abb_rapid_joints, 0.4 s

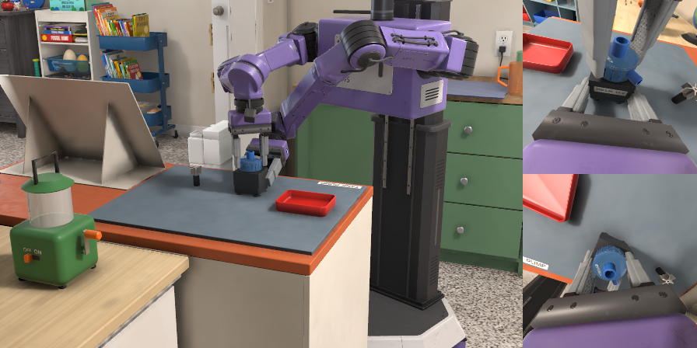R joints 76 8 110 70 -65 -127 -137, 558 0 88, 0 0 -100, 85 -52 0, 54. L joints 105 -13 48 93 -92 -108 -6, 536 -9 39, 83 36 -42, 39 -92 0, 66. Torso joints 648. Base. Camera 1650 1157 568, -66 -68 -31, -71 70 -2
T_ROB_R: MoveAbsJ [75.8,8.5,110.0,69.8,-64.8,-126.6,-136.7], vmax, fine, tool0;
T_ROB_R: g_MoveTo 54.0;
T_ROB_L: MoveAbsJ [105.3,-12.7,47.7,92.8,-92.4,-107.6,-5.9], vmax, fine, tool0;
T_ROB_L: g_MoveTo 65.9;
Set_torso [647.5];
Set_base [0.0,0.0,0.0];

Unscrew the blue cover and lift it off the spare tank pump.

T_ROB_R: MoveAbsJ [75.9,8.4,110.1,69.6,-64.7,-126.8,-138.2], vmax, fine, tool0;
T_ROB_R: g_MoveTo 70.0;
T_ROB_L: MoveAbsJ [105.4,-12.8,47.7,93.0,-92.2,-107.8,-5.7], vmax, fine, tool0;
T_ROB_L: g_MoveTo 55.7;
